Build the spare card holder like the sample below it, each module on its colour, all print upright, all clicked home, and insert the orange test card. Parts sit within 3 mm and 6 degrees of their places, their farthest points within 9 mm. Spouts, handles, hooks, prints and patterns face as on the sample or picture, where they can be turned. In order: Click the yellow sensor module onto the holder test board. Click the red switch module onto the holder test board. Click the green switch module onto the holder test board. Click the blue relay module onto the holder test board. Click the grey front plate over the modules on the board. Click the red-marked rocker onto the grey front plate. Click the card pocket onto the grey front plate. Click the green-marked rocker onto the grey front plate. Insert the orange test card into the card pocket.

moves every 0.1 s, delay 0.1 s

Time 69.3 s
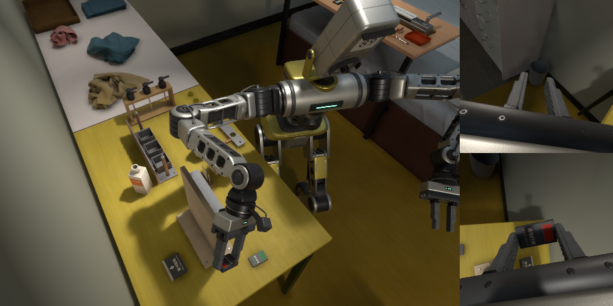C552 R500680305477571434440436452057e468653396 L651701334479537410403501523028e704660440

R551504496492499509500
R550506497492499509500
R550507498492499510500
R550508499491498510500e541491477
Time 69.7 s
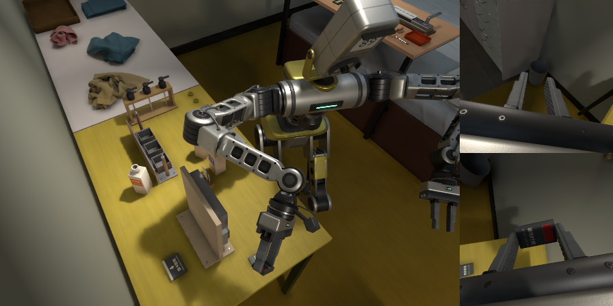C552 R524681302467557424452421462057e485648383 L651701334479537410403501523028e704660440

R550510500491498510500
R549510501491497510500
R549512501491497511500
R548512502490497511500
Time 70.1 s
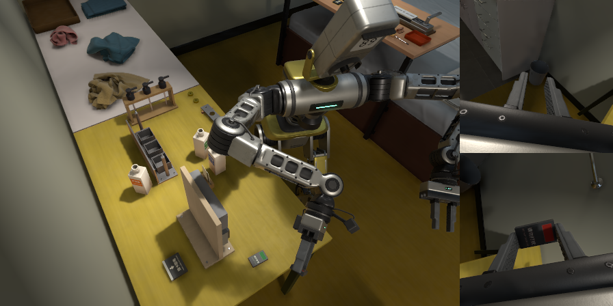C552 R546685302462540416466410472057e505647374 L651701334479537410403501522028e704660440

R548512502490497511500
R545512501490496511500
R541512501490496511500
R534510501491496510500
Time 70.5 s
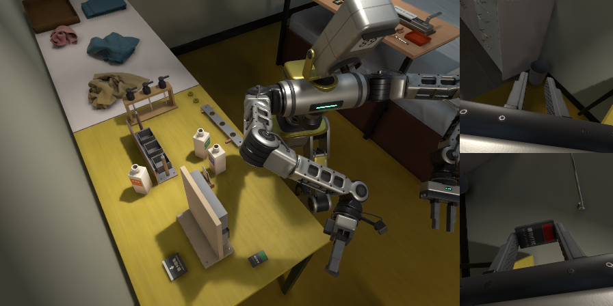C552 R567691303462521410483403485057e526652369 L651701334479537410403501523028e704660440

R528508500492496509500
R521506498493497506500
R516505498495497504500
R509503499498498503500
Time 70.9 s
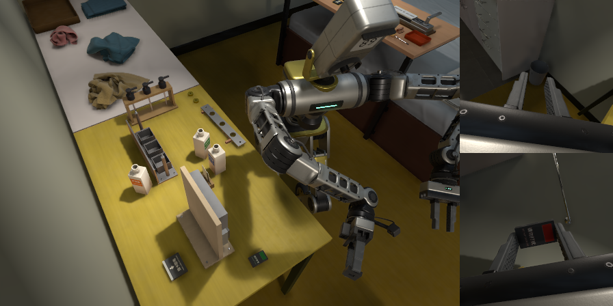C552 R578694302465505407495400496057e537657369 L651701334479537410403501523028e704660440

hold
R500500500500500500500
hold
B499500499
B493500490
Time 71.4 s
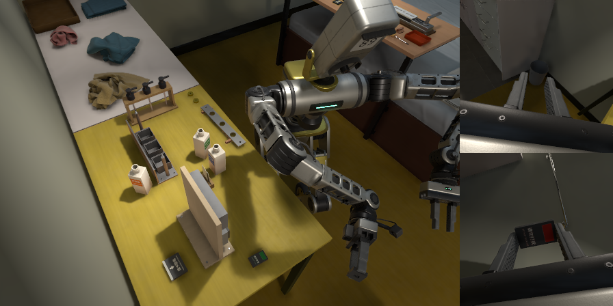C552 R579695302465504406497400497057e537657369 L651701334479537410403501523028e704660440

B481500474
R498499501 L498499501 B467501456
B457502444
R499498501 L498499501 B453503437
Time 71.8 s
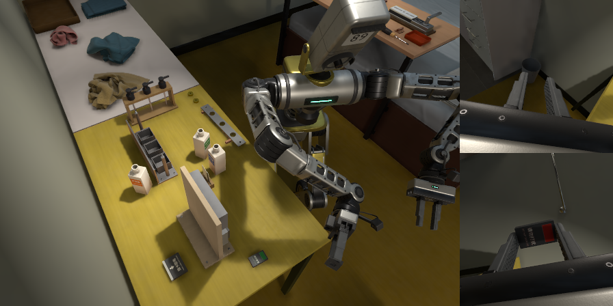C552 R558695315455504411497400497057e525657387 L634701339469537413406501534028e699660437

R500499500500501500500 B454503437
R500500500 L500500499 B459502444
B467501456
B480501473
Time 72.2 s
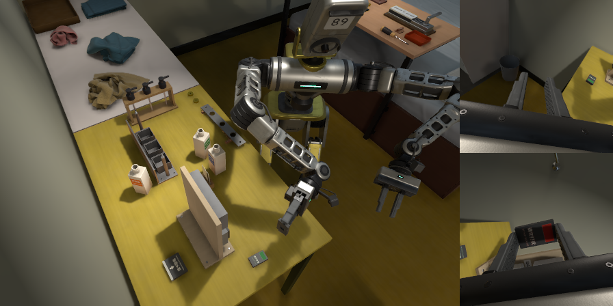C552 R532694339440504420496400498057e511657415 L610700349455537419413501549028e690660435

R501501499 L502501500 B493501488
R502501498 L503502499 B501500486
L501501499 B502500470
R498500500 L498499500 B501500453
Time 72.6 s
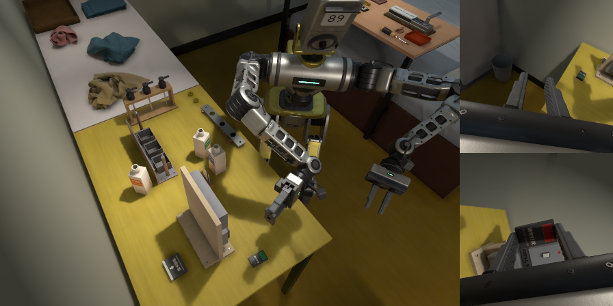C552 R523695343435504424496400498057e507657420 L602701349450537422416500555028e687660430

L498499500 B500500446
R499500500 B499500450
B499500464
B499500483
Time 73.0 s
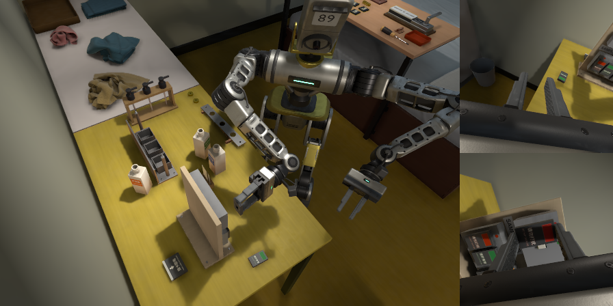C552 R503695352425504434496400499057e498657429 L582701347440537430424501565028e679660417

R502500499 L502500500
hold
R501500500
hold
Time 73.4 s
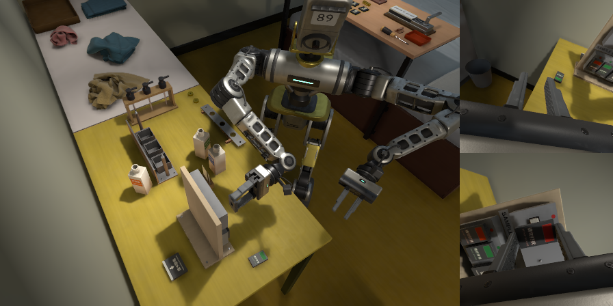C552 R501695353424504435496400499057e497657431 L580701347439537430425501566028e677660414

R500500500500499500500
hold
hold
R501502494499499502500
R502503488499499504500
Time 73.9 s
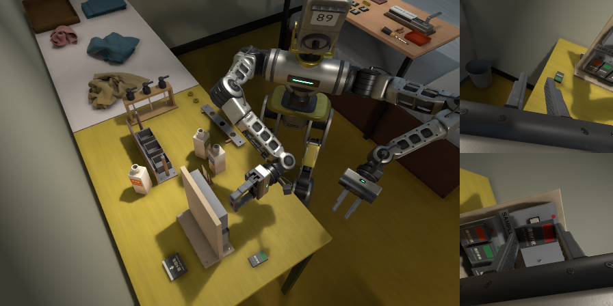C552 R501695353425503434496400499057e497658431 L580701347439537430425501566028e677660414

R497503488
R492501492
R493500496
hold
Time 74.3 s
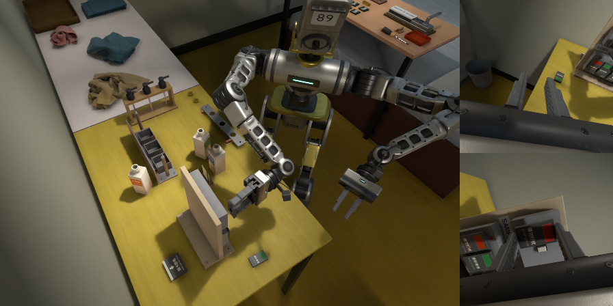C552 R500696348425501434500400500057e498659431 L580701347439537430425501566028e677660414

hold
R497500498499500501500
R494500496
R494501496
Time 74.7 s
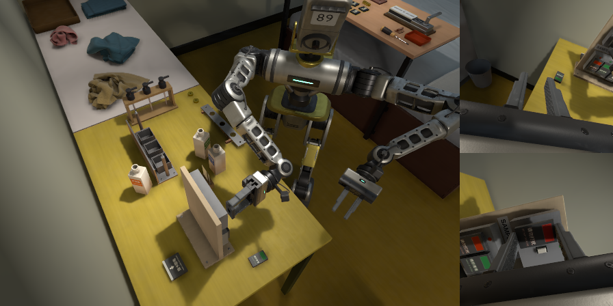C552 R499696348425499434500400500057e498660431 L580701347439537430425501566028e677660414

R494500496
R495500497
R495500497
R493500495
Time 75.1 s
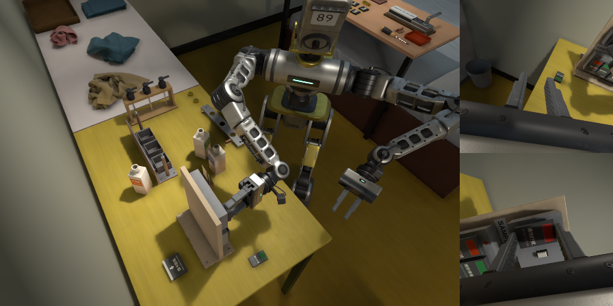C552 R496696346425499434500400500057e497660431 L580701347439537430425501566028e677660414

R491500493
R487500491
R484500488
R484500488
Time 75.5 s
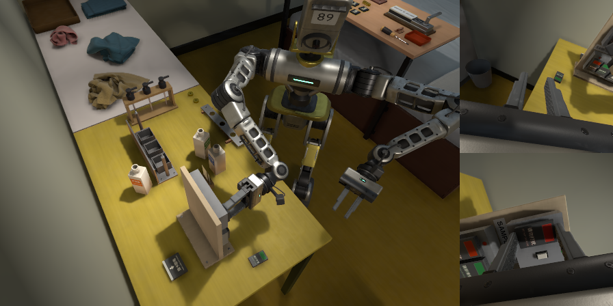C552 R496696346425500433500400500057e497661431 L581700347439537430425501566028e677660415

hold
R490500492
R495500496
R499500498
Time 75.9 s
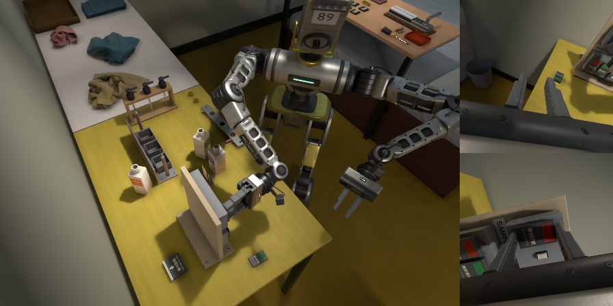C552 R495696346425499434501400500057e497661431 L580700347439537430425501566028e677660414

R501500500
R501500500500499500500
hold
hold
